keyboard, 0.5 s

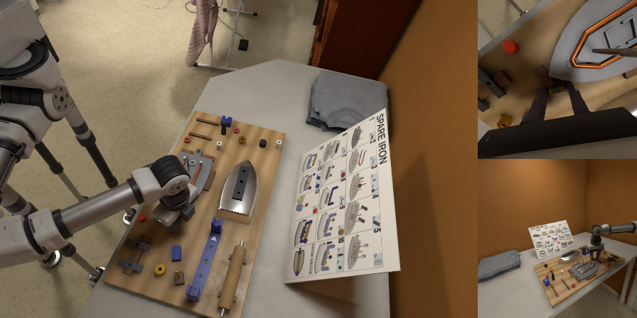R -104 719 320, 0 100 0, 55 0 84, 40. Base. Camera 752, 6 80 60, 100 -7 0

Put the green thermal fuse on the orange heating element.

> f1 x20
